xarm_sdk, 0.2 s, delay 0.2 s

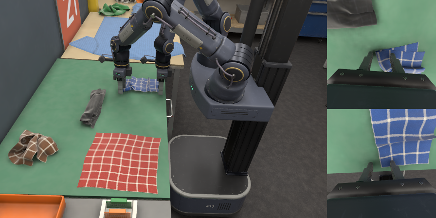R 317 -6 757, 0 6 -100, 0 -100 -6, 45. L 500 2 756, 0 4 -100, -14 -99 -3, 45. Base. Camera 367 1029 1443, -6 -79 -61, -100 1 7
right.set_servo_cartesian([316.9, -6.3, 756.5, -176.7, 0.0, 0.3])
right.set_gripper_position(347)
left.set_servo_cartesian([499.8, 2.5, 756.2, -178.0, 0.4, -8.0])
left.set_gripper_position(349)
base.move(0.0, 0.0, 0.0)

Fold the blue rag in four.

right.set_servo_cartesian([316.8, -9.8, 755.9, -176.7, 0.0, 0.3])
left.set_servo_cartesian([499.6, 2.7, 755.5, -178.0, 0.4, -7.9])
left.set_gripper_position(350)
base.move(0.0, -0.1, 0.0)
